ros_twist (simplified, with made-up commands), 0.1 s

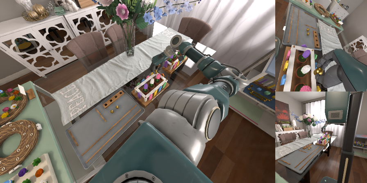R 328 -490 234, 0 1 -100, 55 84 0, 16, tips 15 31 124, 25 62 126, 6 63 125, -10 43 56, -22 42 51. Base. Head -46 60. Camera 97 -54 755, 34 -35 -87, -72 -69 0

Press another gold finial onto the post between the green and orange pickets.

twist: {linear: {x: -0.108, y: -0.198, z: -0.076}, angular: {x: 0.00, y: 0.01, z: -0.04}}
gripper: {position: 0.001}
thumb: {thumb_x: 0.000, thumb_y: 0.000, thumb_z: 0.000}
index: {index_x: 0.000, index_y: 0.000, index_z: 0.000}
middle: {middle_x: 0.000, middle_y: 0.000, middle_z: 0.000}
ring: {ring_x: 0.000, ring_y: 0.000, ring_z: 0.000}
little: {little_x: 0.000, little_y: 0.000, little_z: 0.000}
cmd_vel: {linear: {x: 0.000, y: 0.000}, angular: {z: 0.00}}
head: {pan: 0.00, tilt: 0.00}
